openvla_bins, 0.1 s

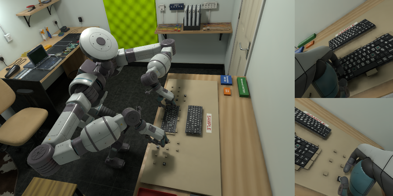R 58 262 1092, 11 75 65, 94 14 -33, 5, tips 24 40 134, 26 76 136, 9 55 92. L 133 67 1336, 4 75 66, -99 -7 15, 5, tips 24 -40 133, 26 -76 136, 9 -54 90. Camera 964, -11 -75 -65

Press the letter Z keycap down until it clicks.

128 128 128 128 128 128 11 128 128 128 128 128 128 128 128 128 128 128 128 128 128 128 10 128 128 128 128 128 128 128 128 129
